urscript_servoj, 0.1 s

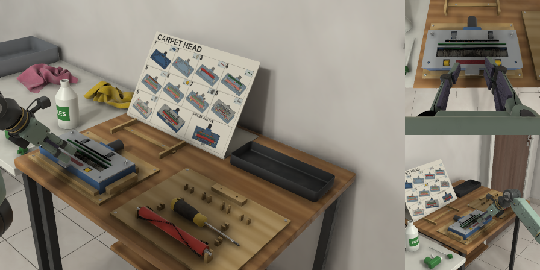R joints -118 77 68 138 95 76 -17, 565 255 86, 64 0 -76, 0 -100 0, 50. Torso joints 602. Base. Camera 20 -667 706, 68 55 -48, 65 -76 4
servoj([-2.0637, 1.3375, 1.1886, 2.4077, 1.6568, 1.3301, -0.3021])
rq_move(148)
set_torso([0.602])
set_base([0.000, 0.000, 0.0000])

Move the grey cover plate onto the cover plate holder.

servoj([-2.0646, 1.3341, 1.1965, 2.4086, 1.6650, 1.3280, -0.3020])
